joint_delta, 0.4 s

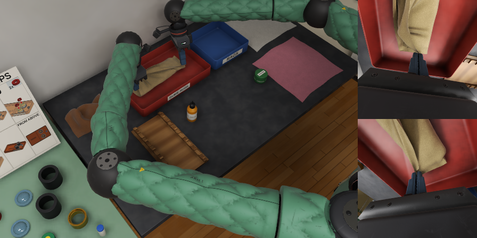R joints 85 14 -92 62 101 -92 -20, 917 18 44, -27 6 -96, 89 -37 -27, 2. L joints 84 38 -90 80 86 -85 -47, 922 244 48, 0 0 -100, -100 0 0, 1. Torso joints 665. Base. Camera 106 683 1091, 46 -37 -81, -62 -78 0

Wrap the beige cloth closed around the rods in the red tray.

R500500500500500499500498 L500500500500500500500502 B500500500
